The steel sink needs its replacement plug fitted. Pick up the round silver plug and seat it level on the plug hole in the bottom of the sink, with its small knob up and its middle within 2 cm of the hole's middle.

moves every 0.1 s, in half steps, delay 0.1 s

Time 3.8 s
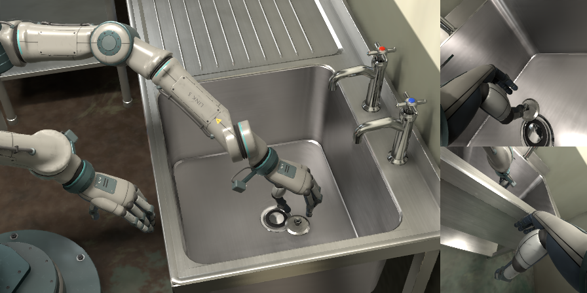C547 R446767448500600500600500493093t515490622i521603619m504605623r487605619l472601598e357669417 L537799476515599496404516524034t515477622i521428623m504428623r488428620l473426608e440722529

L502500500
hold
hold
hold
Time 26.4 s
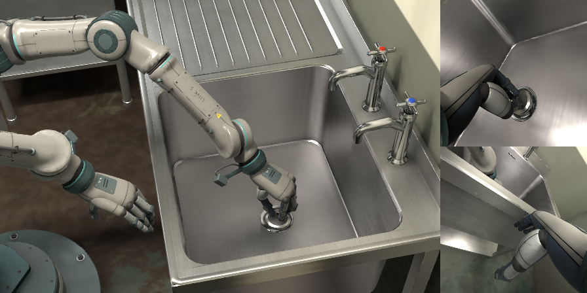C547 R446767448500600500600500493093t515490622i521603619m504605623r487605619l472601598e357669417 L526811482507600497411508546009t516465622i521442622m503442623r488447620l472444607e439717530

hold
L498500501
L497498503
L500498502
L500498502
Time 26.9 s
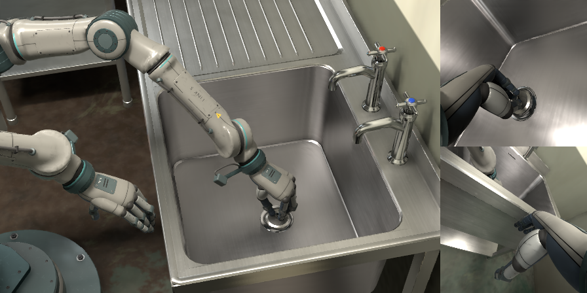C547 R446767448500600500600500493093t515490622i521603619m504605623r487605619l472601598e357669417 L526811482507600497411508546009t516465622i521441622m503441623r488447620l472444607e439717530

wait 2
L500502502
L500504502t500487495i500506498m501507497
Lt500496499i500502500m500502499
L500502502t500501500i500499500m500499500r500499500l500499500
L500492502t500503500i500497501m500497500r500496500l500496500
L500478502t500505500i500495501m500495500r500494500l500495500
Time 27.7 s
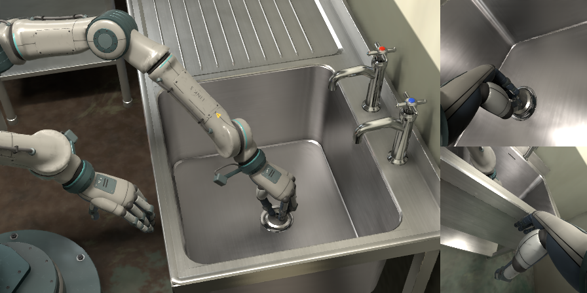C547 R446767448500600500600500493093t515490622i521603619m504605623r487605619l472601598e357669417 L526811482507600497411508546011t516466622i521439622m503440624r488446620l472444607e439717530

L500456502t500517500i499488500m500483499r500482500l500481500
L496436501t500526500i499476500m501478499r500470500l499472497
L493420503t499524500i500477499m501475499r500473500l500473496
L491410504i501483499m501485500
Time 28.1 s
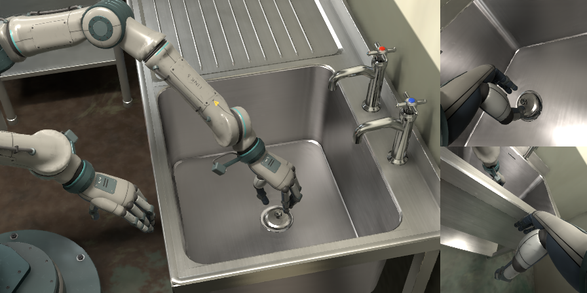C547 R446767448500600500600500493093t515490622i521603619m504605623r487605619l472601598e357669417 L526800483507600497411508546048t516485622i520422624m503421623r488423620l471422607e438710531

L486412507501500502500r500491499l501492497
L486418507t500502500
L488438507
L490458506
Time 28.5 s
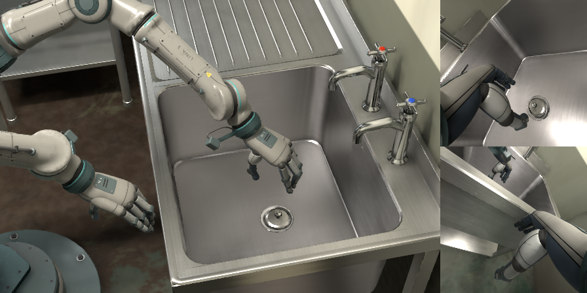C547 R446767448500600500600500493093t515490622i521603619m504605623r487605619l472601598e357669417 L523782484507600497411507546070t515495622i521410623m504410623r488410619l472410604e433697535

L495482503
L500494500
hold
hold
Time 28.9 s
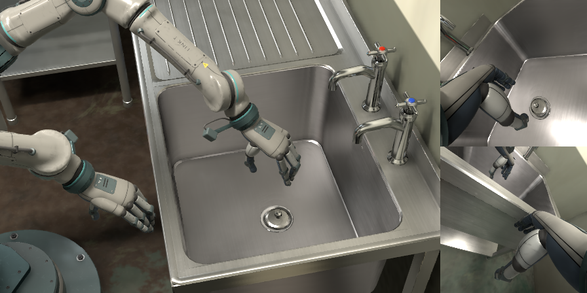C547 R446767448500600500600500493093t515490622i521603619m504605623r487605619l472601598e357669417 L522778484506600497411507546070t515495622i521410623m504410623r487410619l472409604e431694537

hold
hold
hold
hold
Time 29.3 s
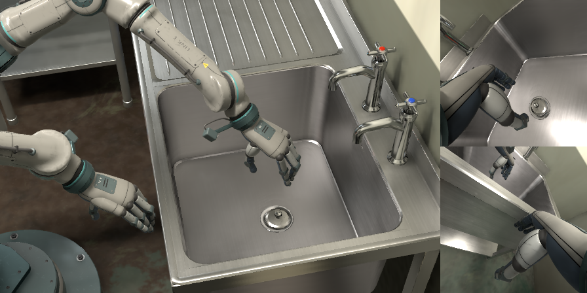C547 R446767448500600500600500493093t515490622i521603619m504605623r487605619l472601598e357669417 L522778484506600497411507546070t515495622i521410623m504410623r487410619l472409604e431694537

hold
hold
hold
hold
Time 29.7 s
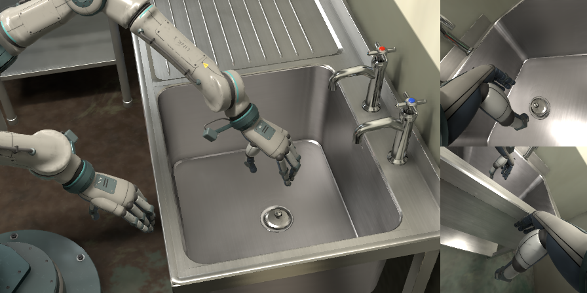C547 R446767448500600500600500493093t515490622i521603619m504605623r487605619l472601598e357669417 L522778484506600497411507546070t515495622i521410623m504410623r487410619l472409604e431694537

done
